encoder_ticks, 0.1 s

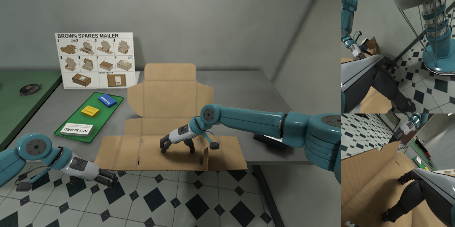R joints 77 21 -99 69 111 -40 -57, 507 -30 816, 1 3 -100, 5 100 3, 96, tips 15 -10 123, 21 104 125, 5 104 126. L joints 22 53 -31 106 84 -73 -65, 370 255 823, 0 5 -100, 2 100 5, 96, tips 15 16 120, 21 -110 121, 4 -112 121. Torso joints 320. Base. Head 0 45. Camera 142 -1 1379, 71 0 -70, 0 -100 0
2921,2288,919,2828,3315,1590,1405,96,15,-10,123,21,104,125,5,104,126,2303,2654,1693,3249,3001,1213,1311,96,15,16,120,21,-110,121,4,-112,121,320,0,0,2048,2047,2556

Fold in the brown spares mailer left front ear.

2916,2268,907,2800,3309,1584,1410,96,15,-6,123,21,103,125,2,107,126,2379,2593,1667,3165,2987,1177,1296,87,15,-4,124,21,-97,125,4,-104,123,319,0,0,2048,2048,2556
